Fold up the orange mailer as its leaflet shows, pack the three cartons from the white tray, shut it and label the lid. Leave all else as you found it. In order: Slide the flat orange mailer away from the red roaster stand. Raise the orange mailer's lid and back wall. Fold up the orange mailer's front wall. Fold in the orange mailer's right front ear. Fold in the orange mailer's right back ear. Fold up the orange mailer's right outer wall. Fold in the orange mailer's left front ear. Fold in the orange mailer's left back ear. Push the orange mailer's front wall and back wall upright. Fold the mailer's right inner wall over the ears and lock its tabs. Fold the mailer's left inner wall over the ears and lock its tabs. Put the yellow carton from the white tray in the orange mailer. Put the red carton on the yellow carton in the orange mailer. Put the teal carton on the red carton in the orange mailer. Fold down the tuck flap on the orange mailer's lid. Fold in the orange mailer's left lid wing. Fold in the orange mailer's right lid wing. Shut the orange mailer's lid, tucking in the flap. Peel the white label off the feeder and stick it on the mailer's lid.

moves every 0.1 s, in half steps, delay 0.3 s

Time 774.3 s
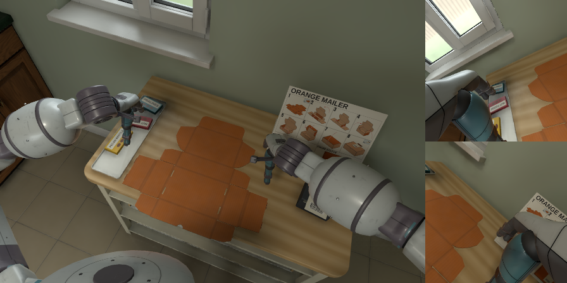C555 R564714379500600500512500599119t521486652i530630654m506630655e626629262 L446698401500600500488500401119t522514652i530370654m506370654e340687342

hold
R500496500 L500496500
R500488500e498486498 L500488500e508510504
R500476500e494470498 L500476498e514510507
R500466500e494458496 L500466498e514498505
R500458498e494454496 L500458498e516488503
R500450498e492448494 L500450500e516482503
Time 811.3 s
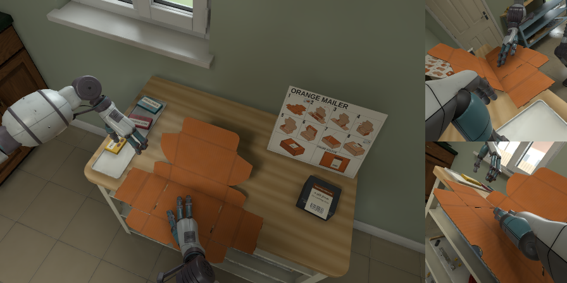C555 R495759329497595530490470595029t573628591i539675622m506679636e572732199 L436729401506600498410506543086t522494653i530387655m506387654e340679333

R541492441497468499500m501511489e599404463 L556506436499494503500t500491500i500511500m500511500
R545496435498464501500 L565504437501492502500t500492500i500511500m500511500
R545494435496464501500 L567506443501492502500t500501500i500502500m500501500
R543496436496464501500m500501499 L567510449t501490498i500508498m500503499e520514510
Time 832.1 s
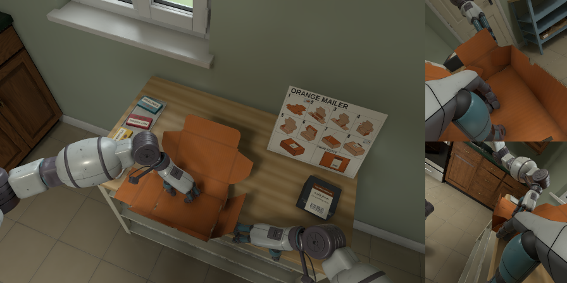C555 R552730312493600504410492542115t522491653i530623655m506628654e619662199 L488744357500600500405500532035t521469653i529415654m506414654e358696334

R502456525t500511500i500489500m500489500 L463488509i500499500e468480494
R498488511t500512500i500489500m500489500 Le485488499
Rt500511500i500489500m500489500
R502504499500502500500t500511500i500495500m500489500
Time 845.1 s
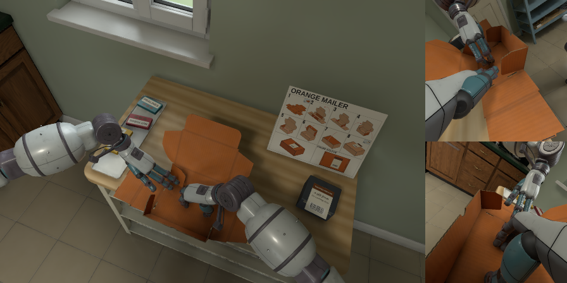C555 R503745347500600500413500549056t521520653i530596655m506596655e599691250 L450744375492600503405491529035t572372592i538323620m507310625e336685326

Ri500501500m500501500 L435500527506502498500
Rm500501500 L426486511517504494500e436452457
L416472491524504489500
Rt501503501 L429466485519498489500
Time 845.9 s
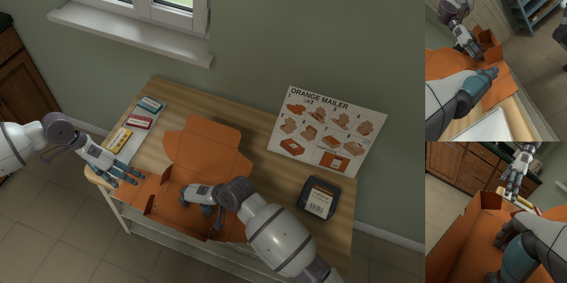C555 R503745347500600500413500549056t521519653i529596655m506596654e599691250 L419736376499598517404494529035t572372592i538323620m506310626e310668309

L517500505473476495500
L516498503475478494500
L517500505475476494500
L516500503475476494500
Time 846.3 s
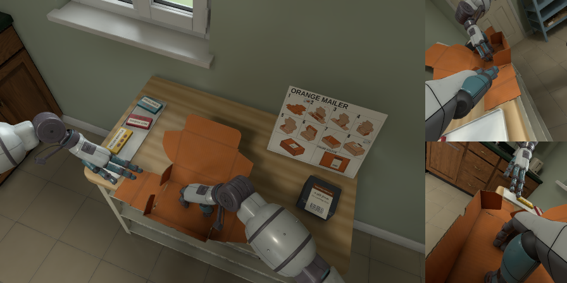C555 R503745347500600500413500549056t521520653i530596655m506596655e599690250 L419735376503600506401502515035t572372592i538323620m506310626e309667308

L516500503474476492500
Rt501502500 L514502504474476492500
L515502505475478494500
L517500505476478493500
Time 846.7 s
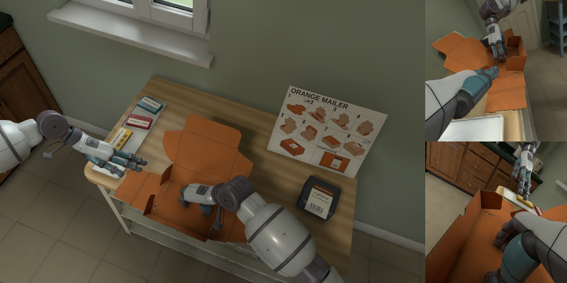C555 R503745347501600500413501550056t521520654i530596654m506596654e599690250 L423734375508599487400507496035t572372592i538323620m506310626e311670309

L516500503476476493500e501502502
Ri500500501 L514502504475476494500e501500502
L514502504474476492500
L513502502474476492500
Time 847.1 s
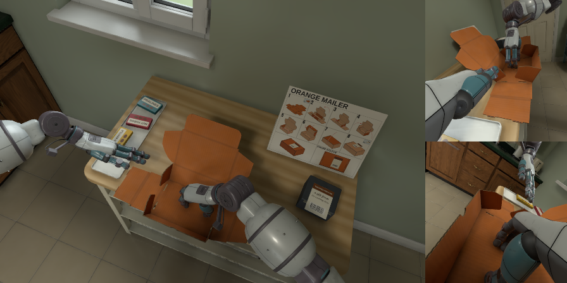C555 R503745347501600500413500550056t521520653i530596654m506596654e599690250 L427733375517594471403510477035t572372592i538323620m506310626e313672310

L513504502475476494500
L513502502476476493500
L515504501476476493500
Ri500501500 L515504501474476492500
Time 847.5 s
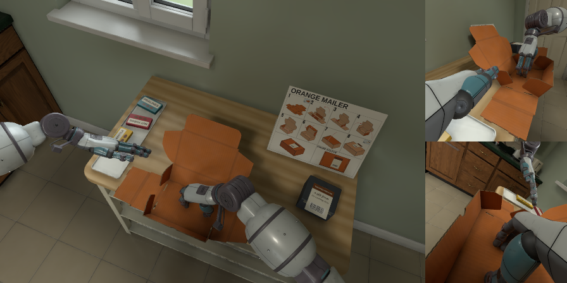C555 R503745347500600500413500549056t521520653i530596655m506596655e599691250 L430733374528586457409508458035t572372592i538323620m506310626e313673310

L513502502476478493500
L507502502486488496500
Rt501502500
Rt501502499
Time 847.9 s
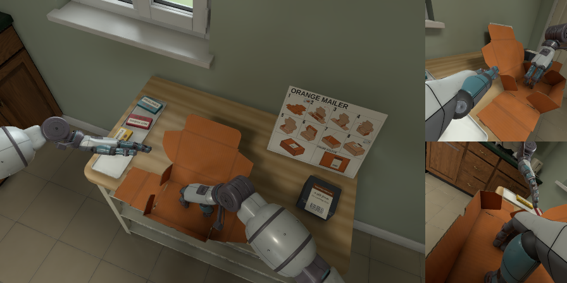C555 R503745347500600500413500549056t521520653i530596655m506596655e599691250 L434732374540575447419503441035t572372592i538323620m506310626e313674309

hold
hold
Ri500501500 Lt517511504i499502502m500501501
Lt536545521i496507506m500508505
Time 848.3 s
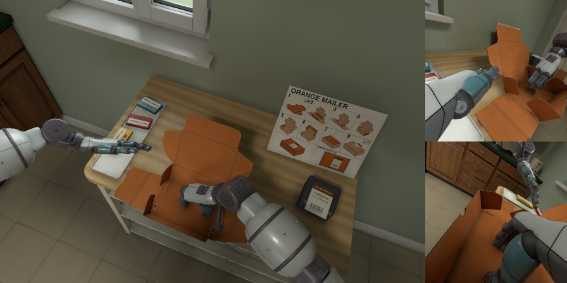C555 R503745347500600500413500549056t521520653i530596655m506596655e599691250 L435732374544571445422500437035t572372592i538323620m506310626e312675309

L501502502t528587540i494512508m499518506
Rt501503501 Lt486619546i494514508m499523504
Lt430625525i496510505m499520500
Lt420590502m500511498
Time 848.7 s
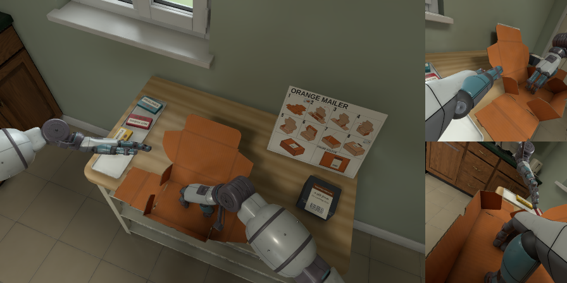C555 R503745347500600500413499549057t521519652i530596654m506596654e599691250 L435732374544571445422500437044t589384598i536326622m506313628e312675308

Lt444549488
Lt476520487
Lt494509494
Ri499500500 Lt502504496
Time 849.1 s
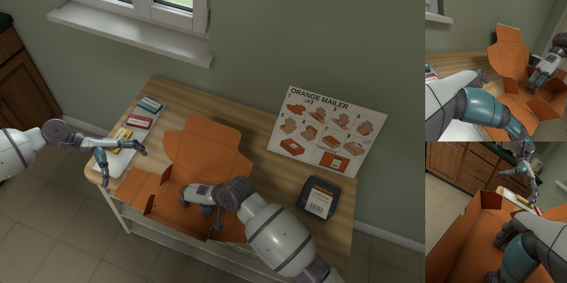C555 R503745347500600500413500549056t521520653i530596654m506596654e599691250 L435732374544571445422500437119t546524643i530340630m506339632e312675308

Lt496500500
Lt490486511
Lt493479515
Lt495479514
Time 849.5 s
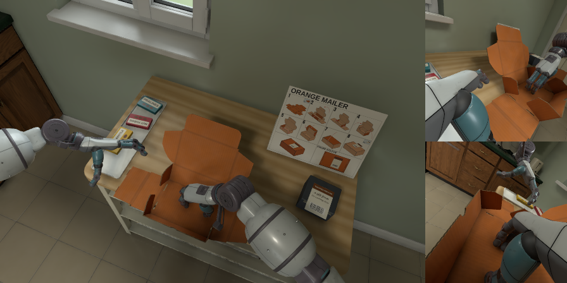C555 R503745347500600500413500549056t521520653i530596654m506596654e599691250 L435732374544571445422500437119t524545631i530340630m506340631e312675308

Lt495485508
Lt493490504
Lt492493502
Lt495495501
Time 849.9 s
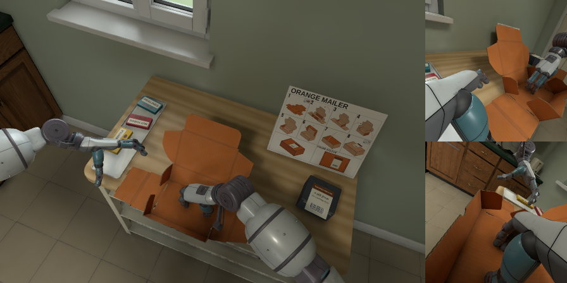C555 R503745347500600500413500549056t521520653i530596654m506596654e599691250 L435732374544571445422500437119t516527645i530340630m506340631e312675308

hold
Ri500500501
Rm500499500
hold
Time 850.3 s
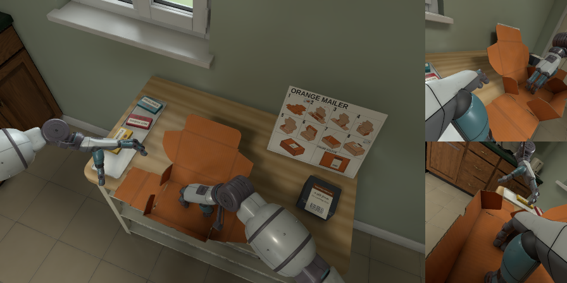C555 R503745347500600500413500549056t521520653i530596654m506596654e599691250 L435732374544571445422500437119t508516649i530340630m506340631e312675308

hold
Rm500501500 L531514504489496493500
Rm500501500 L560524508481492488500
Ri501501500 L573532508476492487500
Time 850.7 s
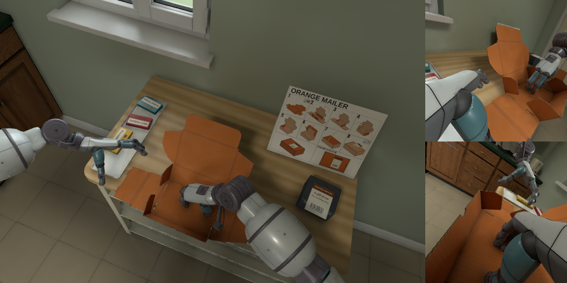C555 R503745347500600500413500549056t521520653i530596655m506596654e599691250 L435732374544571445422500437119t507515649i530340630m506340631e312675309

L571528509479492488500e546548522
L568526501481492488500e542542517
L566520496483492489500
L563516486486492490500
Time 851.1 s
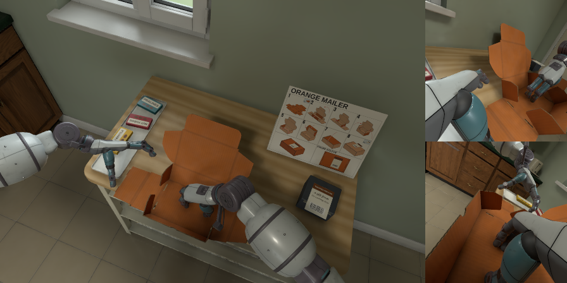C555 R503745347500600500413500549056t521520653i530596655m506596654e599691250 L445735375551561439425498434119t507515649i530340630m506340631e319683312

L556512478490494491500
L548508474492494490500
L539506472495494491500
L522506467497494491500
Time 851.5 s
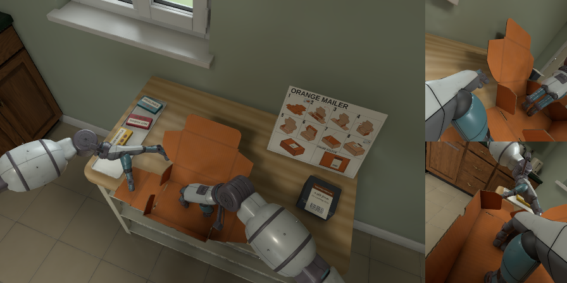C555 R503745347500600500413500550056t522520653i530596655m506596654e599691250 L458739374558549435427495431119t507515649i530340630m506340631e328692314

Rm500499500 L504504463499494492500e481506475
L495502462499496492500e475502471
L494502464501494491500e477504470
Ri499500500 L495506468504492494500e476504468
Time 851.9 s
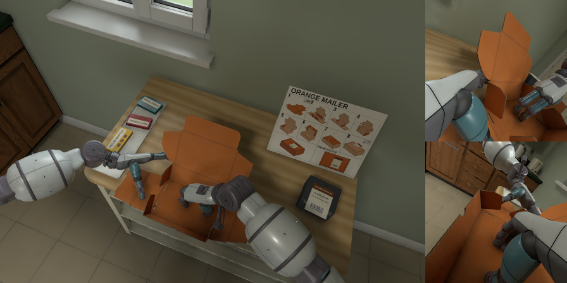C555 R504745347500600500413500550056t522520653i530596655m506597654e599691250 L468740366565541435430497428119t507515649i530340630m506340631e329698311

L496506472503492497500
L500504475503490497500
Rt501502500m500501500 L505504477504486499500
L510504481502480499500
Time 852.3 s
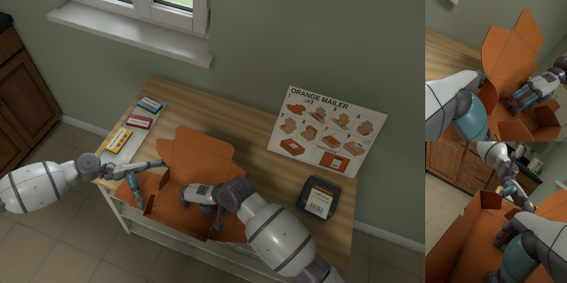C555 R503745347500600500413500550056t521520653i530596655m506596654e599691250 L467740358570538440434502425119t507515649i530339630m506340631e324698305

L516502486499476498500
L519504487499474498500
L521502488499474498500t498499500
Ri500501500 L520498491498478501500t500496502
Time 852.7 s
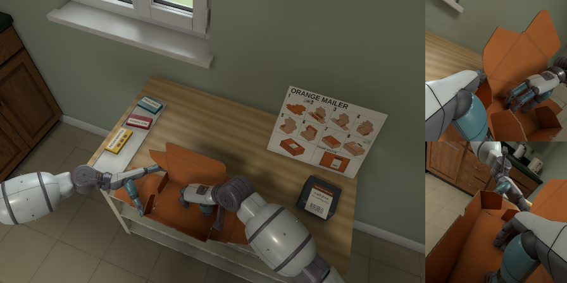C555 R503745347500600500413500549056t521520653i530596654m506596654e599691250 L468740354577539449443504418119t507515649i530338629m506340631e319697299

L518494496494484502500
L516492503490490501500t505495503i500501501
Rt502504500 L512490509488496502500t508496503
L508488512487498505500t510498503i499499499
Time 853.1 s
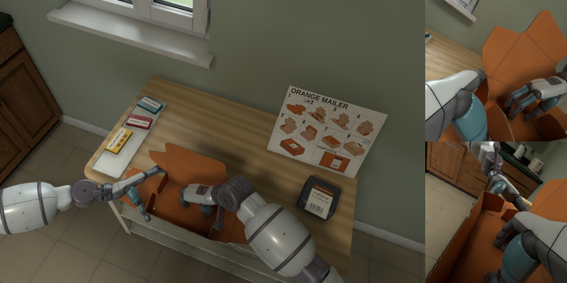C555 R503745347500600500413500549056t521519653i530595654m506596654e599691250 L472740352585538462458503409119t501519646i530338629m506340631e317693300

Ri500503501 L507488514487498507500t510497503
Rt503505500i501504501 Lt504494503i501502501
Rm500501501 L503498508
Ri501504501
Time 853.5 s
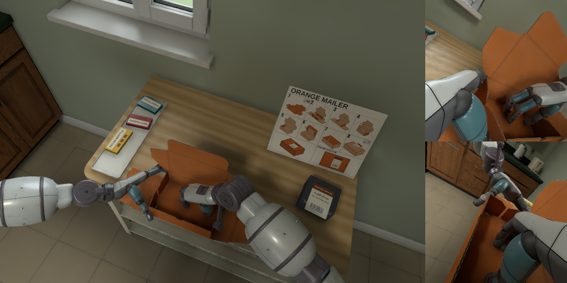C555 R504745347501600500413501549056t520518653i529594654m506596654e599691250 L473738353585536462461495408119t501519646i529338629m506340631e317682309

Ri501504501 Li500502501
Ri501504501 Lt504494503
Rt503505500i501505501 Lt504494504
L502502506500502500500
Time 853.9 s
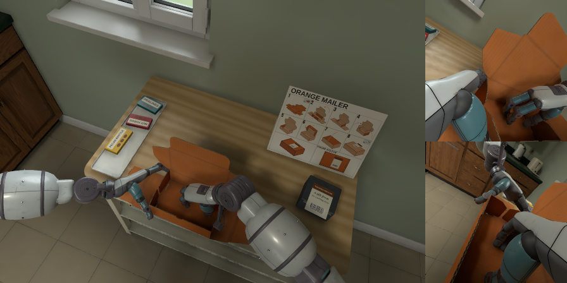C555 R504745347500600500413500550056t521519653i529595654m506596655e599691250 L474737354585537462462492408119t501520646i530339629m506339631e317677314

L499502509500506500500t505494504i499501501
L497504510500508500500
Ri502505500 L497504510502508499500
Rt503505500m501501500 Lt500496501
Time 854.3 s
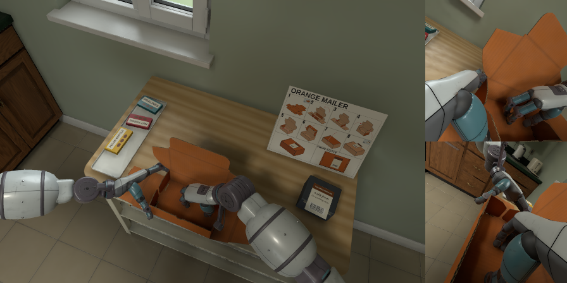C555 R504745347500600501413500550056t521519653i529595655m506596655e599691250 L474737354584537461461492408119t501519646i530339629m506339631e317678313

Ri502505500 Lt496497500i500501501
Rm501500500 Lt493496500
Ri500504500 L499502504
hold
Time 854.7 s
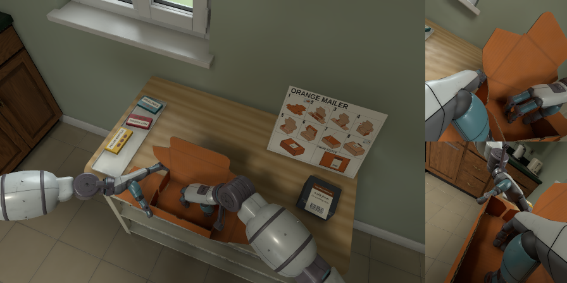C555 R504745347500600501413500550057t521520653i530596655m506597655e599691250 L473737354582537457456493410119t506516649i529340630m506339631e317683310

R496520495
R496502495499504503500i500503501m499500500 Lt498497500
R494476494499508503500
R497440497i500500501
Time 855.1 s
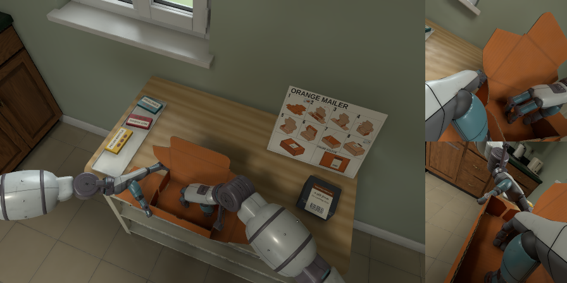C555 R504745347501600500413500550057t521520653i531597654m506597654e599691250 L473737355582537457456493410119t500515648i529340630m506339631e317683310

R502410499t499498500i499497500
R504402499t498496500i499496499 Lt502498501
R507408495e515456514 Lt503499502
R526430482501496502500 Lt504499502
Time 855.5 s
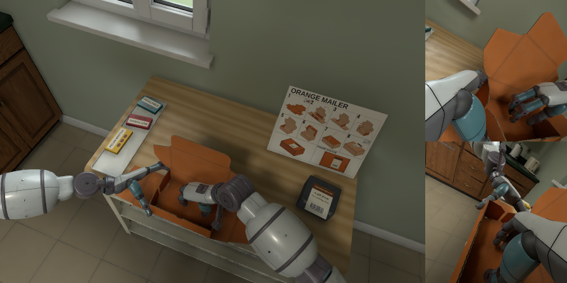C555 R503739346500600500415500553054t524524653i531600655m506597654e600689250 L473737355582537457456493410119t499514647i529340630m506339631e317683310

R551452465501492504500t499499500
R570468452502492506500
R579476447502490506500
R583488445503492508500
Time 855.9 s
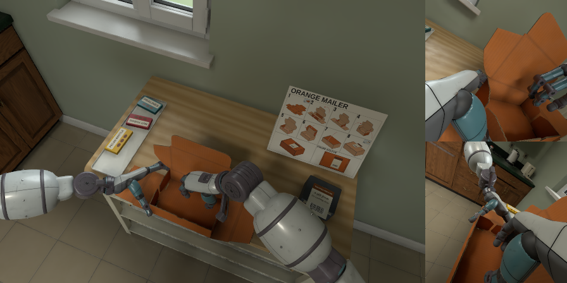C555 R506719345500600501414499552055t522521653i530596654m505597654e605680250 L472737355582537457456493410119t501514648i529340630m506339631e317683310

R583494445503494509500
R582502444505498513500e529462390
R584508445505500515500e526456387
R586510444505500515500
